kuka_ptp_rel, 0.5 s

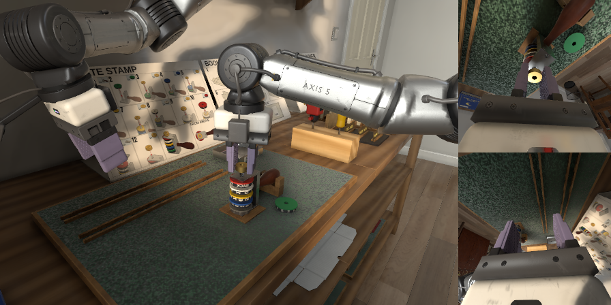R joints 48 26 -57 70 61 -101 34, 546 -217 987, -28 0 -96, 1 -100 0, 62. L joints 26 0 -66 91 25 -101 97, 345 -95 941, 0 0 -100, -47 88 0, 23. Torso joints 550. Base. Camera 719 208 1157, -69 -62 -37, -67 74 1

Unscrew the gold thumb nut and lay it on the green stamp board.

R: PTP_REL {A1 -4.45, A2 1.00, A3 -1.54, A4 10.49, A5 3.10, A6 -3.53, A7 9.47}
L: PTP_REL {A1 -0.93, A2 1.13, A3 -1.16, A4 7.87, A5 0.41, A6 -5.25, A7 0.20}
L: GRIP(18.4)
